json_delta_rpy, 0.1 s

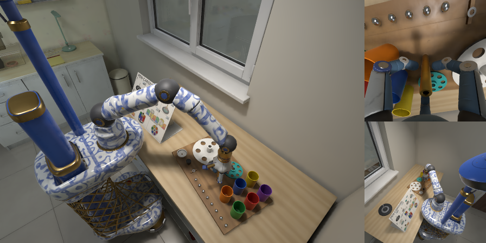R 399 -445 808, 0 0 -100, 76 65 0, 30, tips 0 -23 132, 20 12 132, -20 12 132. Base. Camera -57 -713 1675, 45 56 -70, 78 -62 0

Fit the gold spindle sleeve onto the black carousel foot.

{"arm": {"position": {"x": -0.2, "y": -0.1, "z": -3.8}, "grip": 0.18, "thumb": {"thumb_x": 0.0, "thumb_y": 2.4, "thumb_z": 0.0}, "index": {"index_x": -2.9, "index_y": -1.2, "index_z": -0.1}, "middle": {"middle_x": 2.9, "middle_y": -1.3, "middle_z": -0.2}}}
